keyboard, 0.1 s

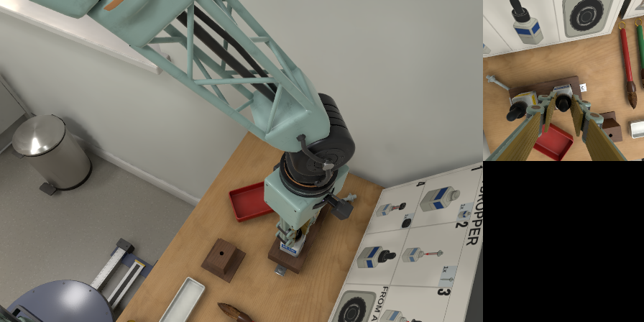R 83 726 295, 0 100 0, -75 0 -66, 32. Camera 1689, -4 83 55, 100 4 0

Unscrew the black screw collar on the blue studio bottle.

> s1 q9 x11
